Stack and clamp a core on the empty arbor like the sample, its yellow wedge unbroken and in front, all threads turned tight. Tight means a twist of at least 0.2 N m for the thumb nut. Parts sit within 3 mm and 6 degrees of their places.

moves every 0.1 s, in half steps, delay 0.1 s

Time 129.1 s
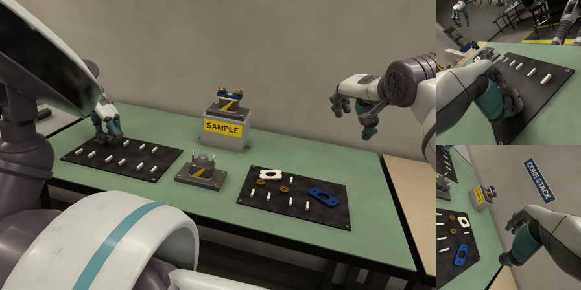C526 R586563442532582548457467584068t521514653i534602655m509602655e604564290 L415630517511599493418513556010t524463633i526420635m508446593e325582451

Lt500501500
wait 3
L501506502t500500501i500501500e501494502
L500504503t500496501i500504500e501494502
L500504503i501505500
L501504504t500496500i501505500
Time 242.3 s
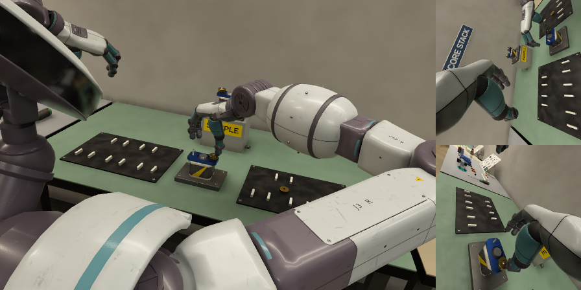C526 R498605482485597520442475578070t499508649i534598655m509598655e594558364 L415562494492582556409516463068t522486654i530398655m506398655e294558421

R522508508t509508502
R524500499t517505503
R520500489t517503503
R515500483t513502502
R507500477t510500501
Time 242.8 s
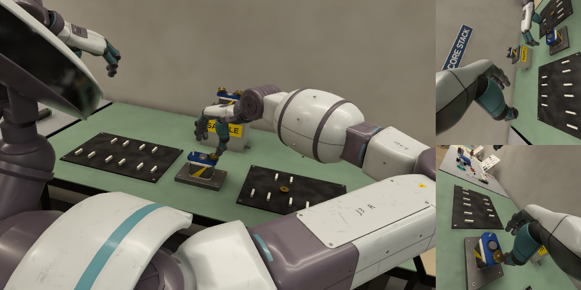C526 R503607483484597521442474577059t513519653i534598655m509598655e595560362 L415563494492582556409516463068t522486654i530398655m506398655e294558421

R498500471t511497501
R491498469t512497501
R492498468t514499500
R498498468t513502500e510494477
R501498479t507503500e505492481
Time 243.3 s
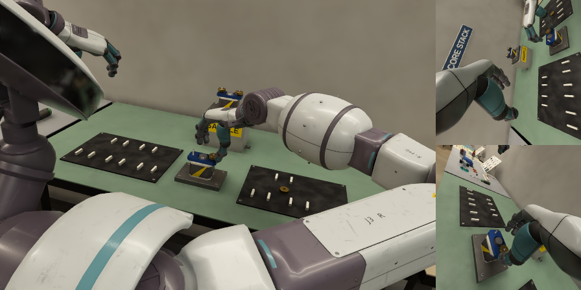C526 R504607476484597521441474577062t525516653i534598655m509598655e597561356 L415562494492582556409516463068t522486654i530398655m506398655e294558421

Rt497501500
Rt494501500
Rt494500500
hold
Rt498500500
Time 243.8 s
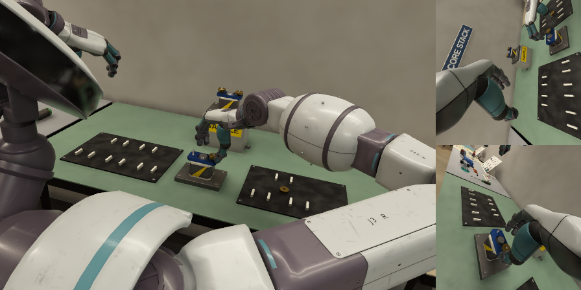C526 R504606474484597521442474577061t522517653i534598655m509598655e598560354 L415563494492582556409516463068t522486654i530398655m506398655e294558421

R500500500
hold
R500500500499502498500t500502500i500498500m500498500
R500500500496508498500t500505500i500495500m500494500
R500500500494514499500t500508500i500492500m500491500
R502502499492524496500t500511500i500490500m500490500
R503502500489532496500t500511500i500489500m500489500
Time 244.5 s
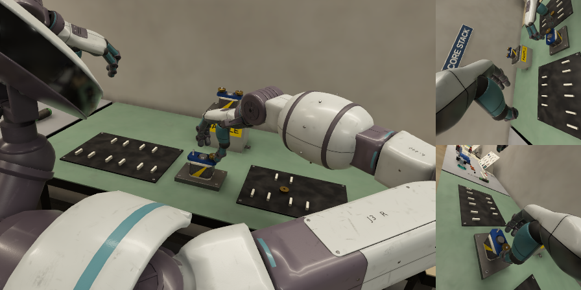C526 R504607474486597519446476581051t521522653i534594655m509593655e598559355 L415563494492582556409516463068t522486654i530398655m506398655e294558421

R503500500488536494500t500509500i500495500m500494500e486468518
R503500500488536494500t500503500i500495500m500496500
R500498500488536494500t500500499i500499499m500499499
R502502499488536494500t500505498i500495499m500495498e480470529
R503500500487536493500t500507498i500496499
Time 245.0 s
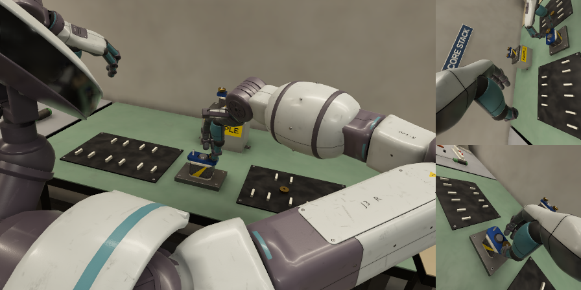C526 R505607474494599511473488595031t522532653i534583655m509583655e595552359 L415563494492582556409516463068t522486654i530398655m506398655e294558421

R503502500487536493500t500499501i500501501m500500501
R500504500488532494500t500497501i500502501m500502501
R502510499492524496500t500503500i500499500m500499500
R502512499495514497500t500501500i500499500m500501500
R502512499e495492507
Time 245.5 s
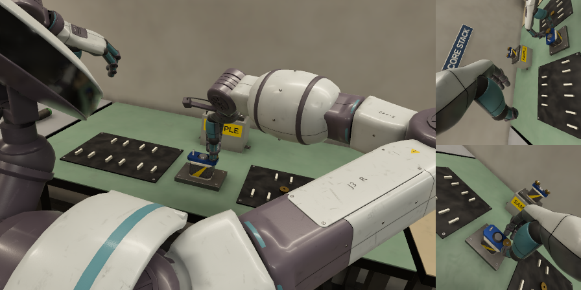C526 R506608473499600501501499600027t521534653i534582655m509581654e590546366 L415563494492582556409516463068t522486654i530398655m506398655e294558421

Rt500498501
R498502501500500500500i500501500
hold
hold
R502500499t500502500i500498500m500499500
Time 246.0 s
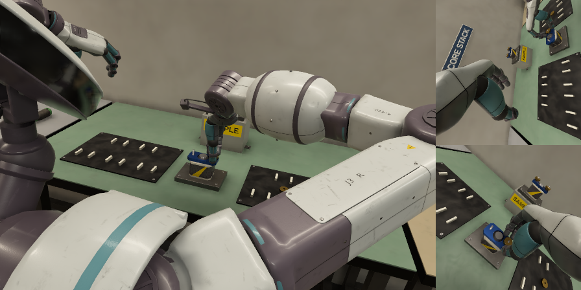C526 R506610473500600500504500600027t521534653i534582654m509581654e589546367 L415563494492582556409516463068t522486654i530398655m506398655e294558421

R500500497500498500500t500506500i500495500m500496500
hold
Rt500505500i500495500m500496500
Rt500500499i500495500m500501500
Rt500507498i500498499m500498499
R500500500500502500500t501518495i499494498m500493497
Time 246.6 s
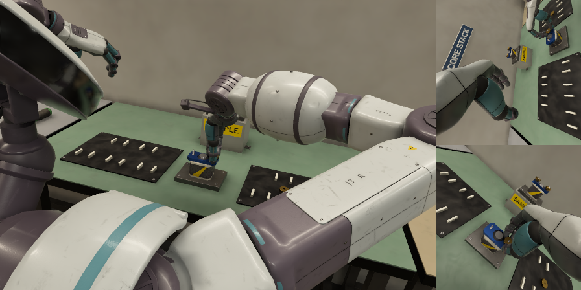C526 R506610473500600500503500600020t521538654i534576655m509579655e589546367 L415563494492582556409516463068t522486654i530398655m506398655e294558421

R500500500500506500500t503528490i498489495m499488495
R500500500500524500500t503530489i498487495m499487495
R500500503500546500500i498486495
R500498503499560498500e467470542
R497498502500564497500i497487496
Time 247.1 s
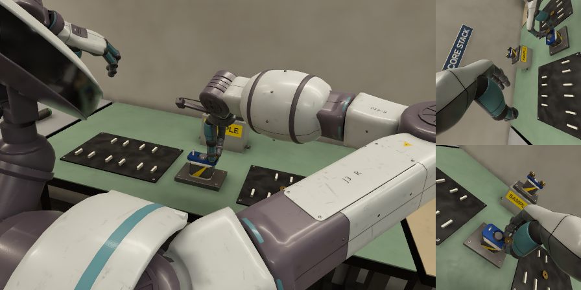C526 R506610473500600500520500598015t522541653i534575654m509577654e587545370 L415562494492582556409516463068t522486654i530398655m506398655e294558421

R498498501500566497500
R500498503502566499500e452476556
R500498503500564497500t503527490
R500498500499562498500
R500498500499556498500t503526491i498488496e455486546
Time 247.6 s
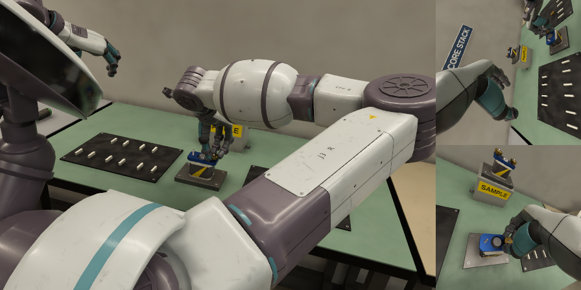C526 R506610473500600500571500571016t521541653i533575654m509578654e576538383 L415562494491582556409516463068t522486654i530398655m506398655e294557421

R500498500499548498500
R500498500500530497500
Rt503525491m500488495
Rt503524492i498489496
hold
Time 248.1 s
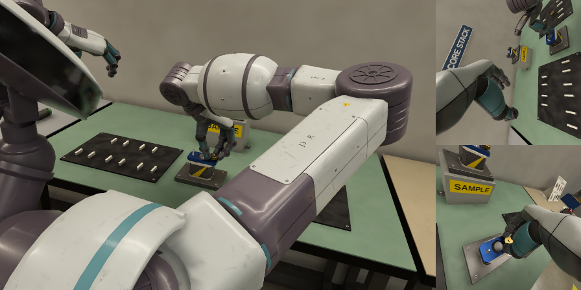C526 R506610473500600501590500543016t521541653i534575654m509578654e569537391 L415563494492582556409516463068t522486654i530398655m506398655e294558421

Rt502518494i499491497m499491496
R500498497t501506498i500497499m500497499
R502498496498498501500t500500499i500501500m500501500
R502496499t500499500
R502496499500492500500i499501500m500501500
R500496497500460500500t499500500e528498468
